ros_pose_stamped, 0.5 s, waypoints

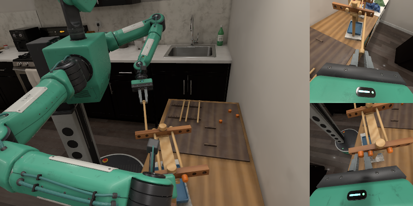R 387 -624 1062, -6 71 -71, 100 8 0, 17. L 347 -125 1033, 7 -84 -53, -100 -8 0, 17. Base. Camera 427 -956 1504, -3 86 -51, 100 -2 -8
right_pose: {position: {x: 0.3869, y: -0.6245, z: 1.0625}, orientation: {x: -0.628, y: -0.677, z: -0.259, w: 0.282}}
right_gripper: {position: 0.0168}
left_pose: {position: {x: 0.3471, y: -0.1249, z: 1.0333}, orientation: {x: 0.643, y: -0.595, z: 0.355, w: 0.327}}
left_gripper: {position: 0.0167}
base: {forward: 0.0000, left: 0.0000, turn_left: 0.000}

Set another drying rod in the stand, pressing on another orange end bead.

right_gripper: {position: 0.0000}
left_pose: {position: {x: 0.3485, y: -0.1385, z: 1.0330}, orientation: {x: 0.643, y: -0.594, z: 0.355, w: 0.327}}
left_gripper: {position: 0.0000}
base: {forward: -0.0002, left: 0.0000, turn_left: 0.000}
